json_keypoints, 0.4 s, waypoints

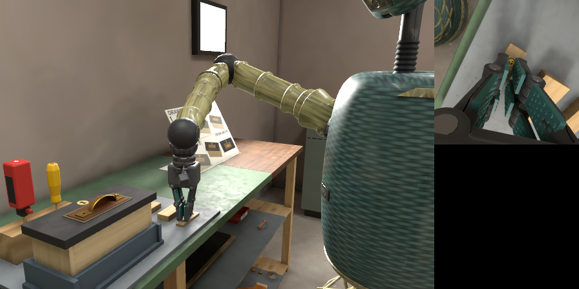R 557 -114 841, 0 0 -100, 98 -20 0, 8. Base. Camera 449 764 1257, 2 -97 -24, -100 -2 1
{"arm": {"points": [556.4, -113.9, 960.8, 543.0, -110.9, 840.8, 570.2, -116.4, 840.8]}, "base": [0.0, 0.0, 0.000]}

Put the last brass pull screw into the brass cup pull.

{"arm": {"points": [558.9, -110.8, 993.5, 549.2, -108.8, 873.5, 569.0, -112.0, 873.5]}, "base": [-0.1, 0.0, 0.000]}
